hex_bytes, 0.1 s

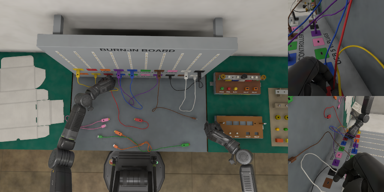R 362 1111 -1, 1 59 81, -100 0 1, 16, tips 15 25 124, 15 69 125, 6 43 74, -10 40 66, -21 39 59. L -195 1204 264, 1 59 80, -100 0 2, 0, tips 19 -38 103, 20 -50 105, 6 -44 63, -10 -42 57, -22 -41 52. Base. Camera 1275, 1 99 13, 100 -1 0

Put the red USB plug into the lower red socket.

7FD80080B800800800D4A80080080080080080080080080080080080080080080080E7F87F0800800800FE9800800800800800800800800800800800800800800800800800800
